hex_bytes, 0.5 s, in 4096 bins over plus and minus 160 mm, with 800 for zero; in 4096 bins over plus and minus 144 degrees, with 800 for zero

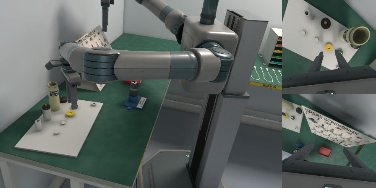R -171 375 1420, 0 100 0, -7 0 100, 128. L -265 629 982, 1 100 0, -51 0 86, 52. Camera 701, 4 49 87, 100 -8 0

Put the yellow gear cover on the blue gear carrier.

80080080080080080000082F8068C47FE7FC80398D
